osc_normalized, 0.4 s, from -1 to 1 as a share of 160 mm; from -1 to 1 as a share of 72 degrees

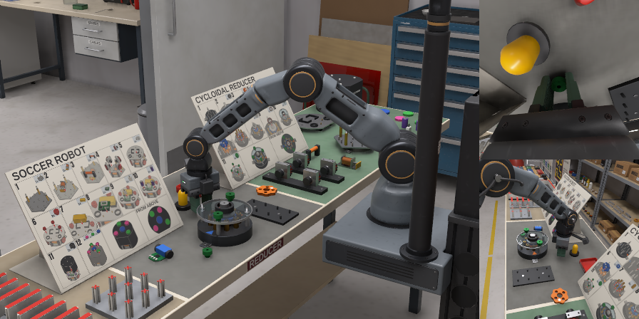R 554 193 21, 0 -1 -100, -43 -90 1, 24. Base. Camera -544 1677 899, 51 -78 -37, -84 -54 -2

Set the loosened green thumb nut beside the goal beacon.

[-0.003, -0.004, -0.007, 0.002, 0.001, -0.002, 0.28, 0.000, 0.000, 0.000]
